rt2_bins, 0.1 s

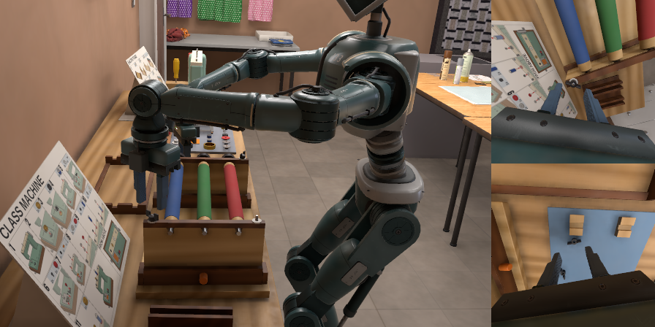R 544 -60 82, 0 -1 -100, 44 -90 0, 46. L 493 489 211, 0 -2 -100, -92 40 -1, 42. Base. Camera 239 1362 651, 7 -93 -37, -99 -10 5

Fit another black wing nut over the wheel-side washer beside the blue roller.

0 128 128 128 128 128 128 149 128 128 128 128 128 128 159 128 128 128
